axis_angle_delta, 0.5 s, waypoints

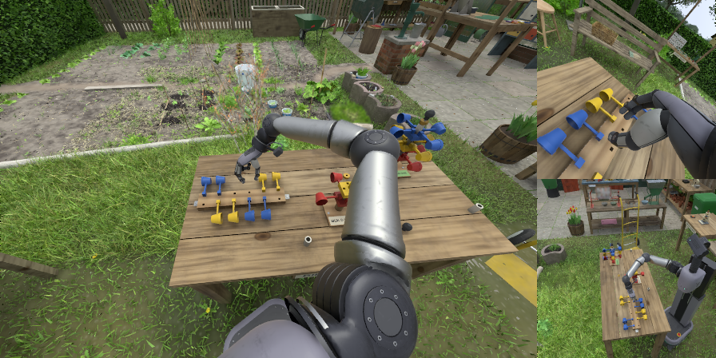R 495 -210 161, -27 10 -96, 40 92 -2, 32, tips 12 17 105, 20 62 106, 6 61 105, -8 34 55. Base. Head -33 50. Camera 116 -44 645, 54 -35 -77, -54 -84 0

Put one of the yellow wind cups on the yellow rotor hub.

position: 3.9 -7.8 -7.5; rotation: -0.34 -0.87 -0.36 12.3; gripper: 1.6; thumb: 0.1 0.7 0.0; index: 0.0 -0.7 -0.1; middle: -0.1 -0.6 -0.1; ring: 0.0 0.0 0.0
base: 0.0 0.0 0.0
head: 0.1 0.0
